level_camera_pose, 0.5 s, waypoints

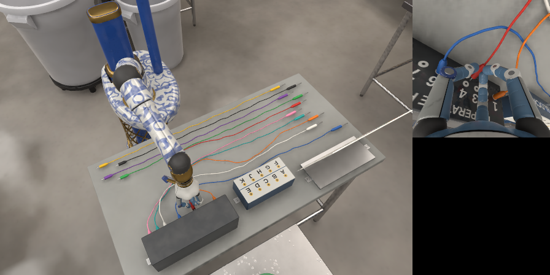R -95 1077 428, 9 98 -15, 82 1 57, 6, tips 0 -13 146, 7 8 143, -4 8 143. Base. Camera 2007, -3 83 56, 100 4 0
R476769357509598485582501557006t500500500i500500500m500500500 B500500500

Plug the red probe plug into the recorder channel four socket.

R477769354509598484582502557015t500524486i478484481m521483481
